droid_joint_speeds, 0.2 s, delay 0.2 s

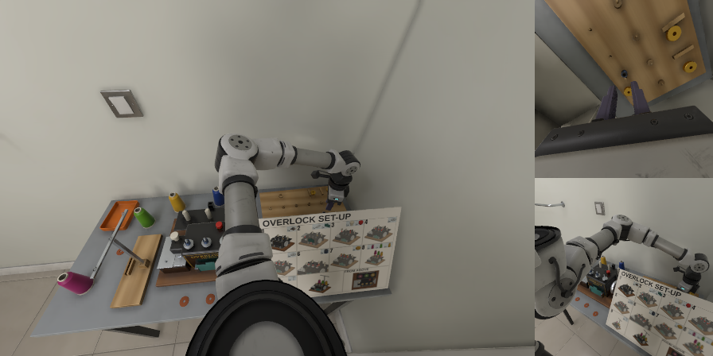R joints -16 96 108 97 86 72 26, 695 -258 93, 0 1 -100, 96 -26 0, 25. Torso joints 663. Base. Camera 250 -1 715, 69 -1 -72, -1 -100 0

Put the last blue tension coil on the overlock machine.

[0.02, -0.03, 0.03, -0.03, 0.04, -0.03, -0.04, 0.77, 0.000, 0.000, 0.000, 0.00]
